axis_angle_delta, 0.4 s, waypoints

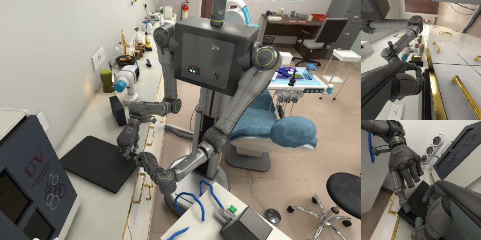R 528 -187 30, 21 5 -98, 95 23 21, 28, tips 20 24 128, 20 87 129, 7 52 88, -12 48 78, -25 46 71. L 568 -123 29, 22 -78 -58, 85 45 -28, 0, tips 39 -93 112, 34 -131 144, 6 -48 76, -12 -45 70, -26 -44 65. Camera 1031 357 868, -68 -36 -64, -50 87 4

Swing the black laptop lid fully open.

right position: 0.1 0.1 -0.3; rotation: -0.45 0.89 0.01 0.2; thumb: 0.0 0.0 0.0; middle: 0.0 -0.1 0.0; ring: 0.0 0.0 0.1; little: 0.1 0.0 0.0
left position: 0.0 -0.1 -0.5; rotation: 0.46 -0.79 0.41 0.1; thumb: 0.0 0.0 0.0; index: 0.0 0.0 0.0; middle: 0.0 0.0 0.0; ring: 0.0 0.0 0.1; little: 0.0 0.0 0.0
